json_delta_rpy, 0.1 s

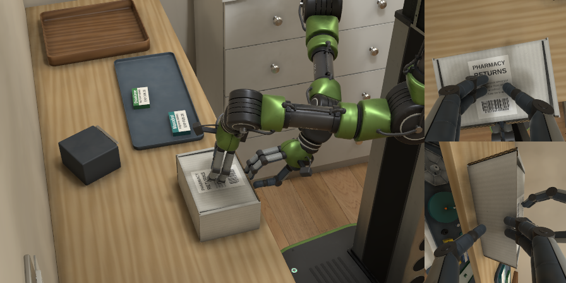R 373 -17 60, 90 -12 -43, 42 -5 90, 30, tips 0 -24 146, 12 23 146, -12 23 146. L 472 -32 108, 28 -4 -96, -38 -92 -7, 24, tips 0 21 146, 12 -20 147, -12 -21 147. Base. Camera 914 980 1114, -30 -71 -64, -91 41 -2

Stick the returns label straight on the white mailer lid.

{"left": {"position": {"x": -7.6, "y": 1.3, "z": -0.7}, "grip": 0.20}}
